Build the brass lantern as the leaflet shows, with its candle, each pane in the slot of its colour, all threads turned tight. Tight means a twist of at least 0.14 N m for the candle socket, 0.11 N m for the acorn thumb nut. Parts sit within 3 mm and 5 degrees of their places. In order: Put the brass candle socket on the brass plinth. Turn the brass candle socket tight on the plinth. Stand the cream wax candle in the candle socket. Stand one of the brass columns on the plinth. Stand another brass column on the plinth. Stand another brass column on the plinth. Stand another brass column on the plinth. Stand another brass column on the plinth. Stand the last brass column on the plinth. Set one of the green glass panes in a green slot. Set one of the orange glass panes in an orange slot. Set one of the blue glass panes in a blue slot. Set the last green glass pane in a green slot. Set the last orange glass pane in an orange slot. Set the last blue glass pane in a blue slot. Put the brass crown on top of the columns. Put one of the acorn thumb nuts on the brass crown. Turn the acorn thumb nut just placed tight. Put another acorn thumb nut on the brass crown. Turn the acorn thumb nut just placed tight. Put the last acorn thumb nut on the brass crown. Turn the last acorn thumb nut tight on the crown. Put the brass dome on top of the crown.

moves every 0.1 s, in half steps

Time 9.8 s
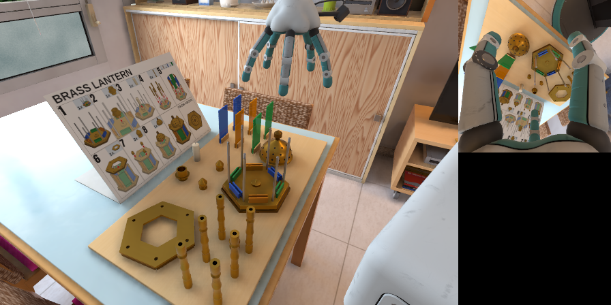C535 R531546392500600500423500436158t500410647i585472647m553573647r447573647l415472647e564422318

R503498499
R503504499
R501518498e500518500
R501534498e500536500
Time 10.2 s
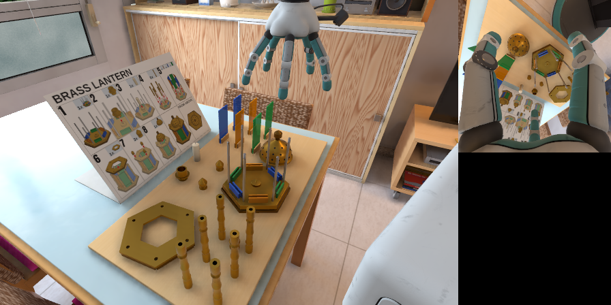C535 R531550392500600500423500436158t500410647i585472647m553573647r447573647l415472647e563423318

R501546498e500546500
R503546499e499546502
R503544499e500544500
R503532499e503540495
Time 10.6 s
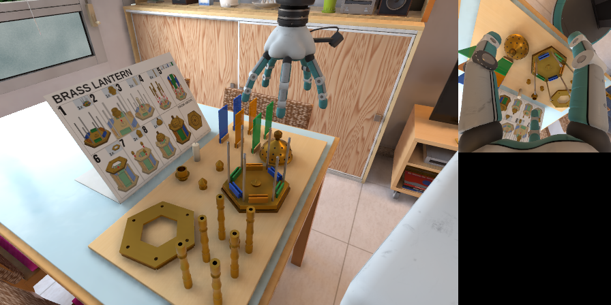C535 R531560392500600500423500436158t500410647i585472647m553573647r447573647l415472647e563433318

hold
hold
hold
hold
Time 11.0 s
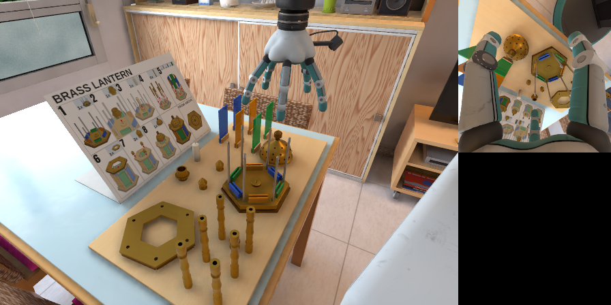C535 R532560392500600500423500436158t500410647i585472647m553573647r447573647l415472647e564436318

hold
R490502497500498500500t500501500i499501500m499499500r501499500l501501500
R477506496500496500500t500505500i495502500m497496500r503496500l505502500
R466508495500492500500t500508500i492502500m495494500r505494500l508502500
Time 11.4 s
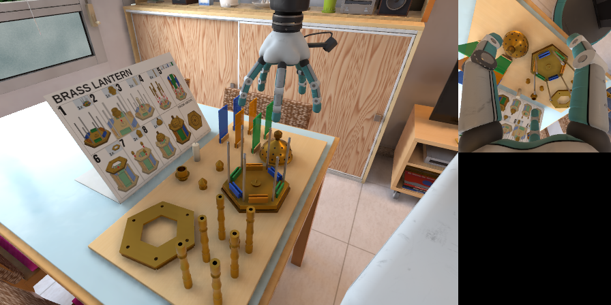C535 R528561392500600500425500434156t500414647i582474647m551570647r449570647l418474647e562436319

R462508495500490500500t500510500i491503500m495492500r505492500l509503500
R459506496500490500500t500510500i491503500m494492500r506492500l509503500
R459506496502490501500t500507500i491503500m494492500r506492500l509503500
R459508496501490503500t500506500i490503500m494492500r506492500l510503500
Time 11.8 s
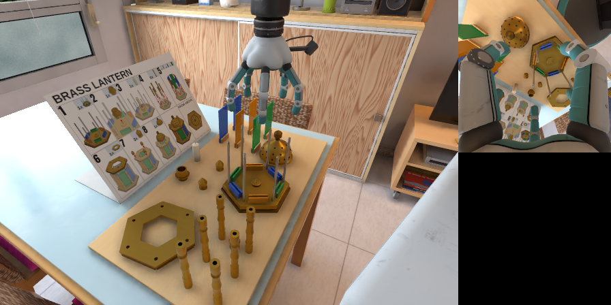C535 R519563391500600500430501428131t500425647i570477647m543560647r457560647l430477647e558438320

R461508497499490502500t500505500i490503500m494491500r506491500l510503500
R461508497500488500500t500506500i490503500m494491500r506491500l510503500
R460508494500488500500t500507500i490503500m494491500r506491500l510503500
R459508496499488502500t500508500i490503500m493491500r507491500l510503500
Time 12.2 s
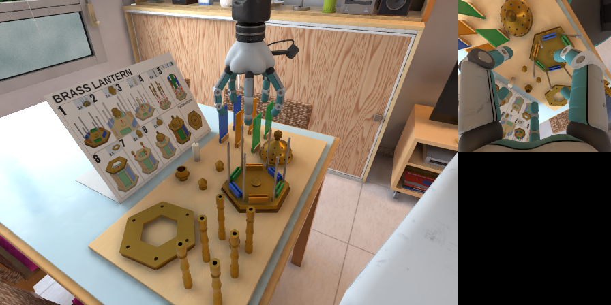C535 R510565391500600500436500423109t500433647i558481647m536549647r464549647l442481647e554440322

R459508496499488502500t500508500i489504500m493491500r507491500l511504500
R459508496502488501500t500508500i489504500m493491500r507491500l511504500
R459508496502488501500t500508500i489504500m493491500r507491500l511504500
R461508497500486500500t500508500i489504500m493491500r507491500l511504500
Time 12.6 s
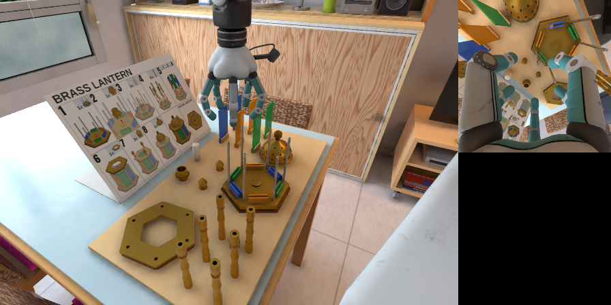C535 R500567390500600500444500417084t500444647i545486647m527538647r473538647l455486647e549443324

R461506497500486500500t500509500i489503500m493490500r507490500l511503500
R461508497499488502500t500510500i489503500m493490500r507490500l511503500
R459508496501488503500t500511500i489503500m493490500r507490500l511503500
R459508496500488500500t500511499i494502499m496495499r504495499l506502499
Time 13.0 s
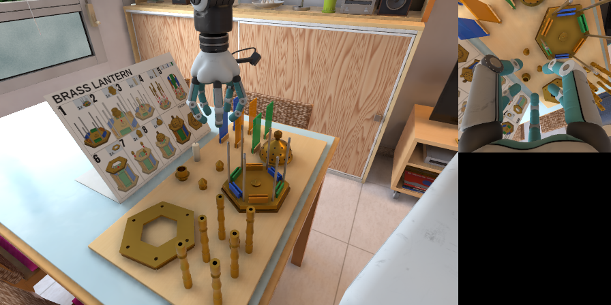C535 R491569389500600500452500412056t500457647i532489647m519527647r481527647l468489647e544446326

R461506497500488500500t500511499i494502499m497496499r503496499l506502499
R461508497500488500500t500511500
R461508497501488503500t500502500i496502499m497496499r503496499l504502499
R459508496501488503500t500512495i481506491m488483491r512483491l519507491
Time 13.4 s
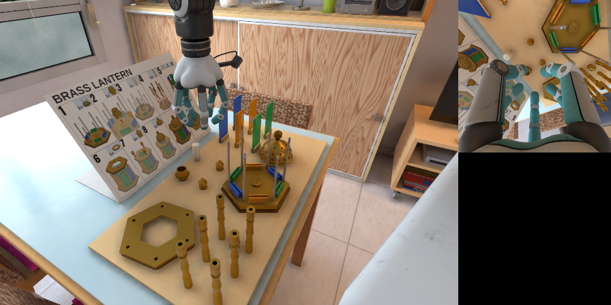C535 R482571389500600500460500408043t500466646i527491646m516523646r484522646l473491646e539449328

R459506496500488500500t500502500i500500501m500500501r500500501l500500501
R462508495500488500500t500502501m503504502r497504502l496498502
R461510497499488502500t500501500i500500501m500500501r500500501l500500501
R465516497499490502500t500501501i504499501m503503501r497504501l496499501
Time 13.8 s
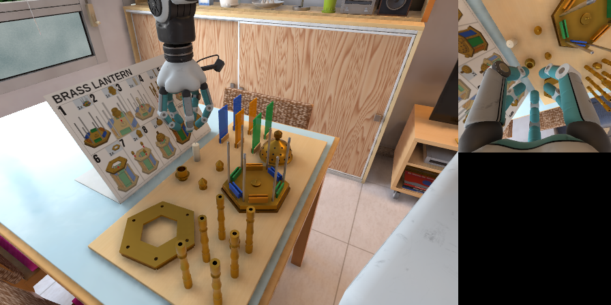C535 R473574388500600500469500405034t500472645i523492645m514519645r486519645l477493645e534453329

R468522496500490500500m502503501r498503501
R472528496502490501500
R478534499502492501500
R487540500
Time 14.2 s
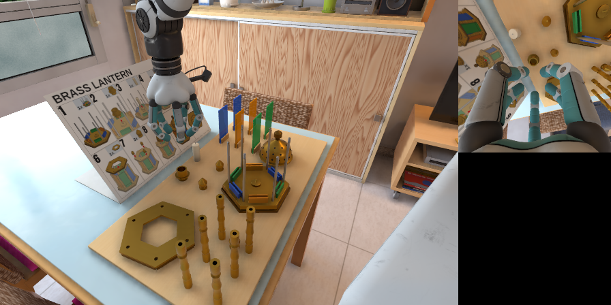C535 R467581387501600500475500403041t500471647i527491646m517523646r483523646l473491646e529458331

R491542500
R498542499
R503542499
R503544499
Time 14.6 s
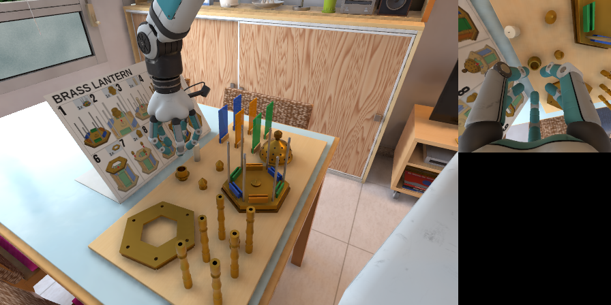C535 R466589387500600500475500403041t500471647i527491646m517523646r483523646l473491646e525463333

R503544499
R502544501
R502542501
R502536501
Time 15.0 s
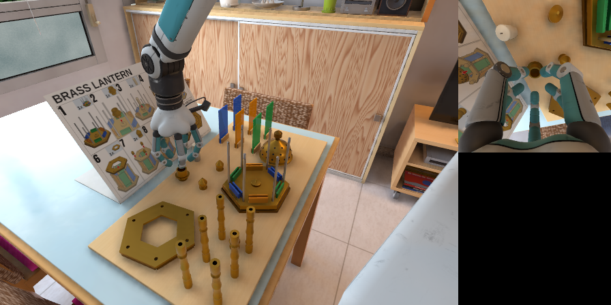C535 R466600387500600500475500403041t500471647i527491646m517523646r483523646l473491646e522469336

R504530497
R503516499
hold
hold
hold
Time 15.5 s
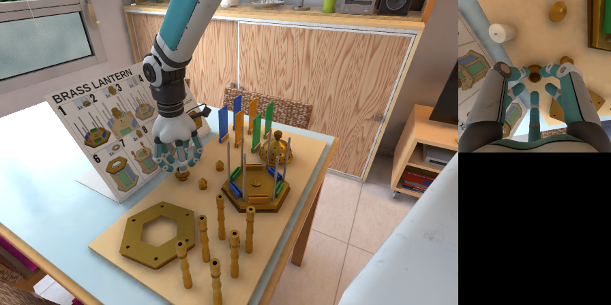C535 R466603387500600500475500403041t500471647i527491646m517523646r483523646l473491646e521471337

hold
hold
hold
R505496498
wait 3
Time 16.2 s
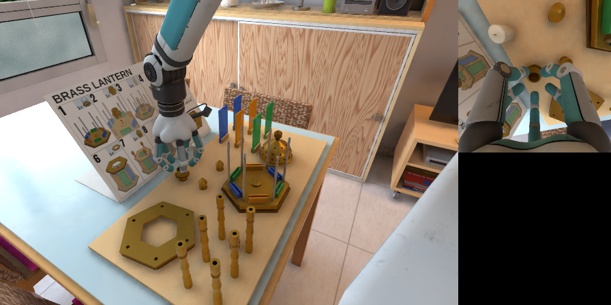C535 R466603387500600500475500403041t500471647i527491646m517523646r483523646l473491646e521471337

R504506500500498500500
R504516500
R504524500
R503524499499500502500t500502500i499500500m499499500r501499500l501500500
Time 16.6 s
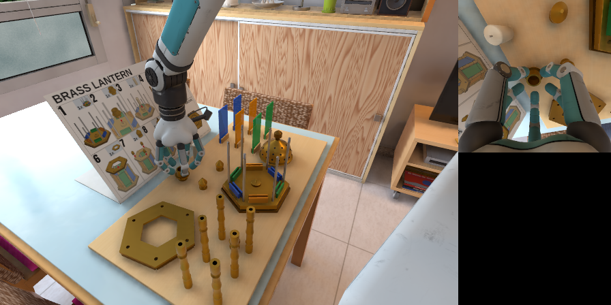C535 R466606387500600500475500403041t500471647i527491646m517523646r483523646l473491646e521473338

R503518499t500505500i496501500m497496500r503496500l504501500
R502510501t500505500
Rt500505500i496501500m497496500r503496500l504501500
R503500499t500505500i496501500m497496500r503496500l504501500
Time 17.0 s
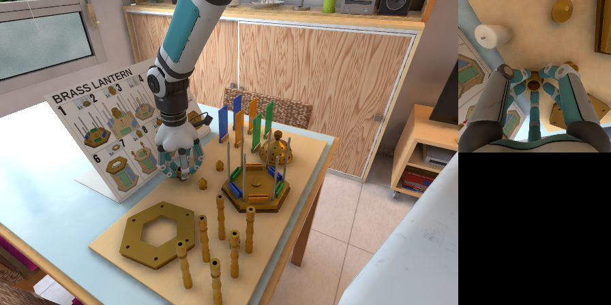C535 R466610387500600500475500403031t500477647i524492646m514520647r486520647l476492646e520474339

Rt500505500i496502500m497496500r503496500l504501500
Rt500501500i496502500m497496500r503496500l504501500
Rt500499499i495502500m497496500r500499500l504501500
Ri495501500m500500499r500500499l499500500
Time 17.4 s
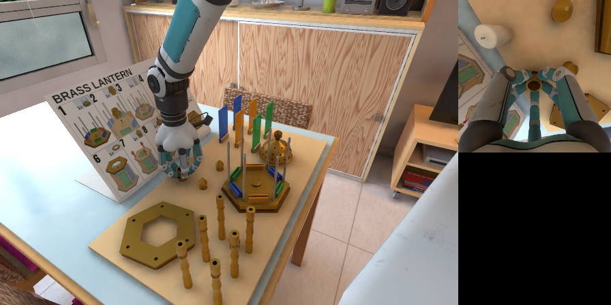C535 R466610387500600500475500403026t500478647i519494647m512516647r487517647l479493647e520474339

Rt500502499i499500499m499498499r501498499l501501499
Rt500507497i494502496m495493496r506492496l508503496
Rt500511495i488504493m492488493r509488493l514505493
Rm491488492r509488492l514505493
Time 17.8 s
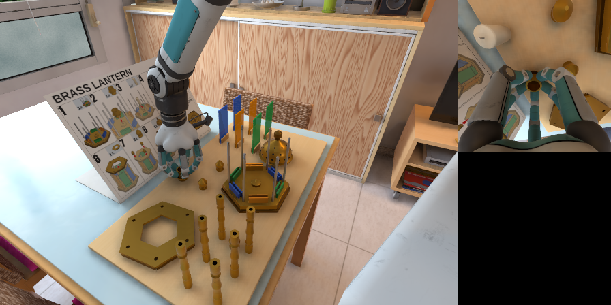C535 R467610387500600500475500403023t500479646i518494646m511515646r488516647l480494646e520474339

Ri488504494m491489493r509488493
Rt500510496
Ri488504493l514504493
Rt500510495i487505493m490489492r509487492
Rt500511495m490488492l515504493
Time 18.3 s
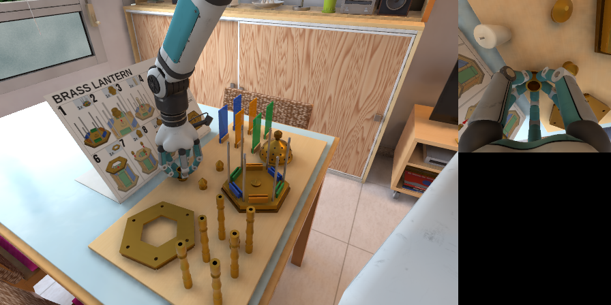C535 R467610387500600500475500403023t500480646i518494646m511515646r488516647l480494646e520474339

R503494499m489488491r510486491l515504492
R503480499l516504492
R502460501t500512494i486505492m489487491
R502428501r511486490l516504491
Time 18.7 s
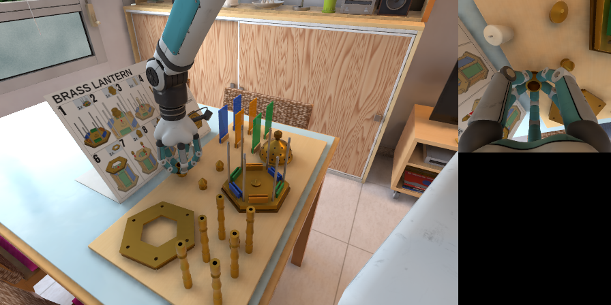C535 R467604387500600500475500403022t500480647i518494646m511514646r488516647l480493646e521472338

R505400498500498500500l517504491
R523386495500490500500t500513493i485505491m488486490r512485489l518505490
R547390489500482500500i484505491r512484489
R576408482498472499500
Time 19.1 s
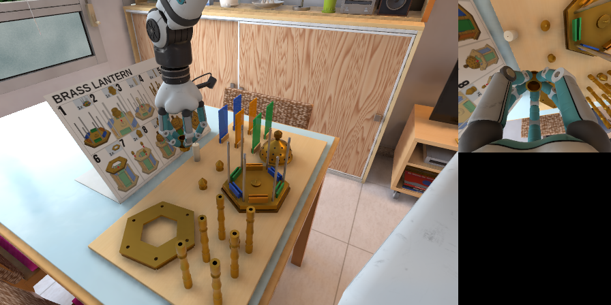C535 R471584386499600500482500402022t500480646i517494646m511514646r488516646l480494646e530457331

R598428476498466499500
R609440475500462500500
R610442474501458498500
R613442473499458497500
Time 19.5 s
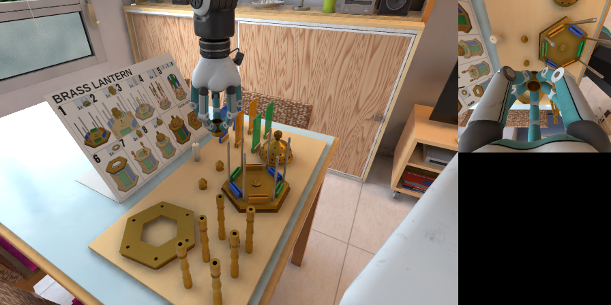C535 R496568380499600501514501401022t500480646i517494646m511514646r488516646l480494646e546443321

R611450472498460499500
R603484474498466499500
R588528480499472497500i485505492r513485489l518504490
R554576489499482497500
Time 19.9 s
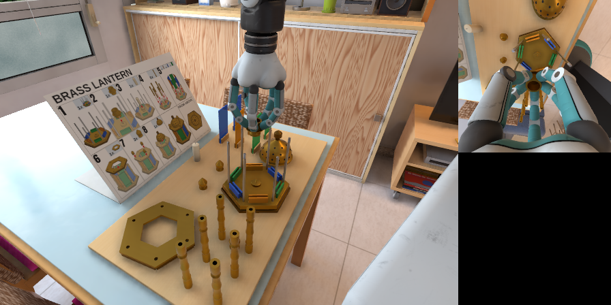C535 R516569375500600500536500407022t500480646i517494646m511514646r489516646l480493646e558436314

R521608495
R503618499
R500606500
R501576498
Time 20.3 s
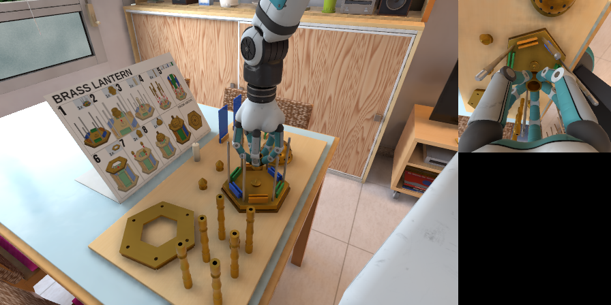C535 R516592375501600499538499407022t500480646i517494646m511514646r489516646l480493646e549444327

R503546499
R503520499
hold
hold
hold
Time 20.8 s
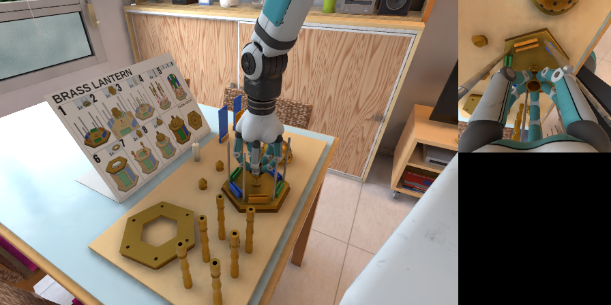C535 R516597375500600500538500407022t500480646i517494646m511514646r489516646l480493646e547447331

hold
R503500499t500514492i486505492m487486489
R504504500
R505510498
R503514499
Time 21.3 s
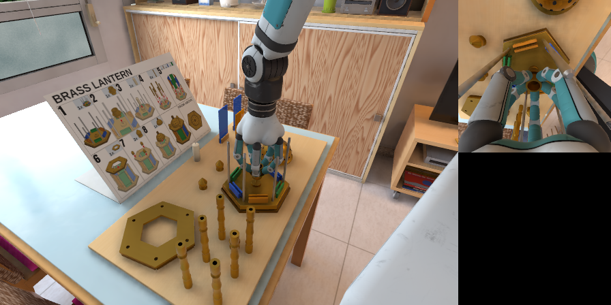C535 R517598375500600500538500407022t500480646i517494646m511514646r489516646l480493646e546448332

R501516498
R500514500
R503508499
hold
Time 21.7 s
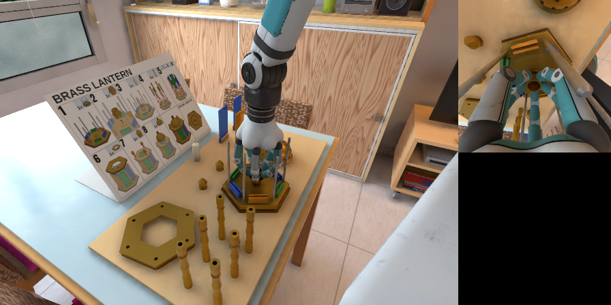C535 R517601375500600500538500407022t500480646i517494646m511514646r489516646l480493646e545450333

hold
R502500501502546501500i487505493m487487490l518503491
R500502500502590501500t500512494i489504494m488488491r512486490l516503492
R500502500500606500500
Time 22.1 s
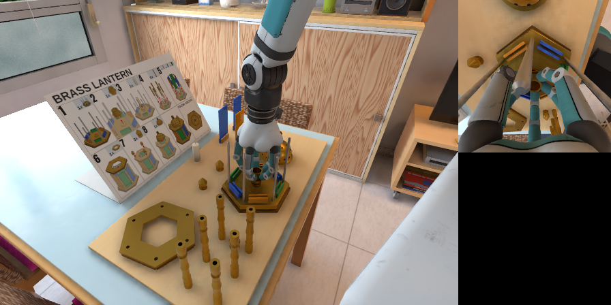C535 R516602375500600500496500400022t500480646i518494646m511515646r489516647l480493646e545450334

R500500500500606500500i490504495m489489492r511487491l515503492
R502500501500606500500t501511494l515502493
R502500501499608502500r510487491
R502500501499608502500
